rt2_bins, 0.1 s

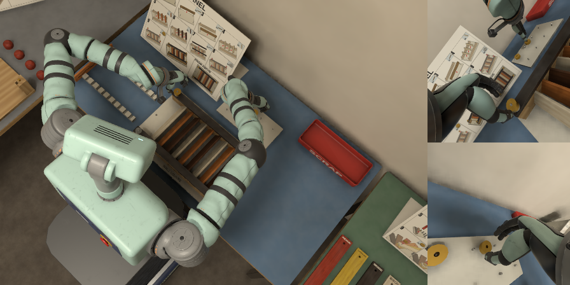R 615 -64 877, 0 0 -100, 70 -72 0, 36, tips 12 15 105, 20 63 105, 6 64 105. L 458 185 943, 0 0 -100, -97 22 0, 38, tips 13 -14 104, 20 -65 105, 5 -65 105. Base. Camera 6 -306 2305, 27 18 -95, 67 -74 5

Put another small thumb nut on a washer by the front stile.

0 128 127 123 128 128 128 142 128 128 128 128 128 128 128 128 128 128 128 128 128 128 128 135 128 128 128 128 128 128 128 128 128 128 128 128
